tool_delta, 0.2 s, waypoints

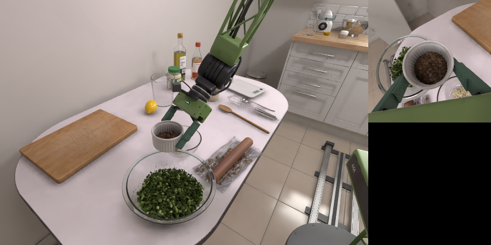R -31 388 489, -56 70 -44, -62 0 79, 91. Base. Camera 545, 2 57 82, 100 -3 0

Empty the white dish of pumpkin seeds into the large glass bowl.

R503500501499501496490 B500501500
